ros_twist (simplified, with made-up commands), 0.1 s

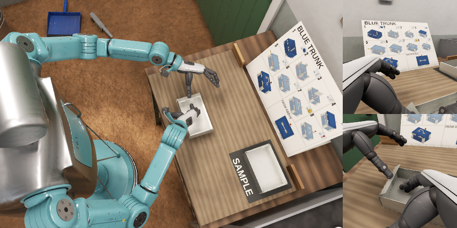R 502 33 47, -15 66 -74, 97 -3 -22, 96, tips 15 -13 123, 21 103 125, 5 108 125. L 612 68 90, 14 -71 -69, -97 3 -24, 96, tips 17 11 123, 21 -105 124, 4 -106 125. Base. Camera 332 -340 1220, 11 30 -95, 94 -33 0

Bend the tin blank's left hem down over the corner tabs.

right_twist: {linear: {x: -0.004, y: -0.003, z: 0.010}, angular: {x: 0.00, y: 0.00, z: 0.00}}
right_gripper: {position: 0.096}
right_thumb: {thumb_x: 0.000, thumb_y: 0.000, thumb_z: 0.000}
right_index: {index_x: 0.000, index_y: 0.000, index_z: 0.000}
right_middle: {middle_x: 0.000, middle_y: 0.000, middle_z: 0.000}
left_twist: {linear: {x: 0.001, y: -0.027, z: -0.045}, angular: {x: 0.14, y: -0.02, z: 0.02}}
left_gripper: {position: 0.096}
left_thumb: {thumb_x: -0.010, thumb_y: 0.008, thumb_z: -0.003}
left_index: {index_x: 0.000, index_y: 0.000, index_z: 0.000}
left_middle: {middle_x: 0.000, middle_y: 0.000, middle_z: 0.000}
cmd_vel: {linear: {x: 0.000, y: 0.000}, angular: {z: 0.00}}
